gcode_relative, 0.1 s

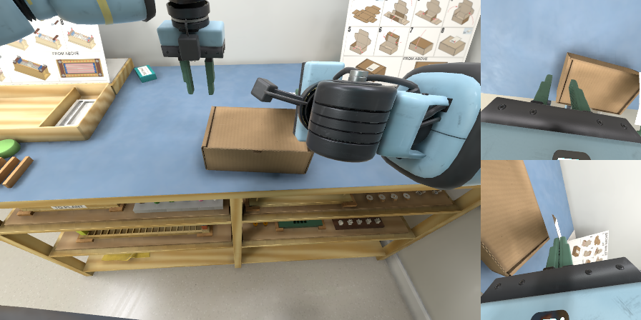R 574 -81 1047, 91 3 -42, 42 1 91, 0. L 615 128 1030, 1 1 -100, 4 -100 0, 34. Base. Camera 206 7 1267, 66 5 -75, 8 -100 0

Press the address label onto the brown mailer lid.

T1 G91 G1 X-8.4 Y20.7 Z-1.9
